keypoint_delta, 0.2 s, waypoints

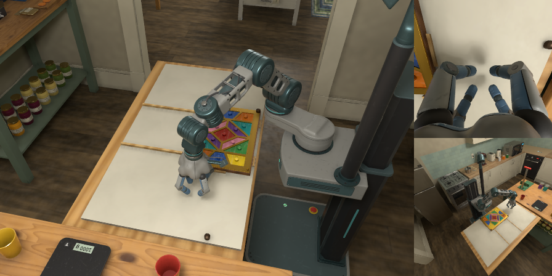R -42 972 764, 0 100 1, -82 1 -58, 44, tips 0 -32 157, 32 0 157, 0 31 158, -31 0 158. Base. Camera 1894, 0 70 72, 100 0 0

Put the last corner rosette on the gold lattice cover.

R513500447486501512514500483t500500500i500500500m500500500r500500500 B500500500
